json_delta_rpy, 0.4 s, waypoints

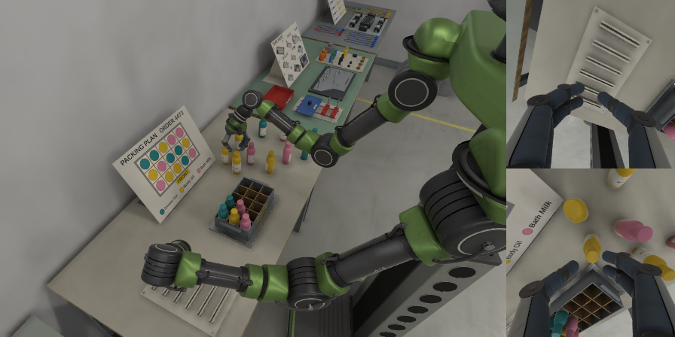R 614 -360 158, 0 0 -100, -83 -56 0, 34, tips 0 -26 146, 12 25 146, -12 25 147. L 639 243 170, 0 0 -100, 6 -100 0, 19, tips 0 19 145, 12 -17 147, -12 -18 147. Base. Camera 411 588 1018, 9 -69 -71, -98 -17 4

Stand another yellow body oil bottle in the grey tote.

{"right": {"position": {"x": -0.2, "y": 0.8, "z": -15.9}, "rotation": {"roll": -0.1, "pitch": 0.0, "yaw": 0.0}, "grip": 0.25, "thumb": {"thumb_x": 0.0, "thumb_y": 2.5, "thumb_z": -0.5}, "index": {"index_x": 0.0, "index_y": -0.9, "index_z": 0.0}, "middle": {"middle_x": 0.0, "middle_y": -1.4, "middle_z": 0.0}}, "left": {"position": {"x": 0.2, "y": 0.0, "z": -0.1}, "thumb": {"thumb_x": 0.0, "thumb_y": -0.2, "thumb_z": 0.0}, "index": {"index_x": 0.0, "index_y": -0.1, "index_z": -0.1}, "middle": {"middle_x": 0.0, "middle_y": 0.8, "middle_z": 0.0}}, "base": {"forward": -0.1, "left": -0.1, "turn_left": 0.0}}
